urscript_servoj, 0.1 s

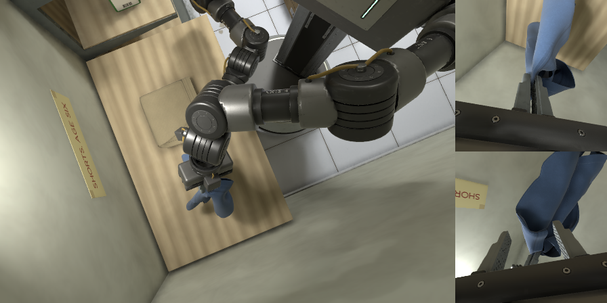R joints 11 17 -69 119 67 -24 -41, 506 -102 273, 99 11 -3, -10 84 -54, 65. L joints 117 -18 -126 63 -67 17 -132, 651 -18 411, 41 17 -90, -79 56 -26, 4. Torso joints 891. Base. Camera 597 12 1226, -6 -4 -100, -54 84 0
servoj([0.1961, 0.3045, -1.1994, 2.0727, 1.1689, -0.4141, -0.7084]) # right
rq_move(105) # right
servoj([2.0462, -0.3102, -2.2051, 1.1066, -1.1679, 0.2952, -2.2962]) # left
rq_move(245) # left
set_torso([0.891])
set_base([0.000, 0.000, 0.0000])

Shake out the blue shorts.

servoj([0.2194, 0.3139, -1.2077, 2.0206, 1.1575, -0.3333, -0.7828]) # right
rq_move(121) # right
servoj([2.0470, -0.3114, -2.2056, 1.1050, -1.1693, 0.2976, -2.2977]) # left
rq_move(255) # left
set_base([0.000, 0.000, -0.0002])
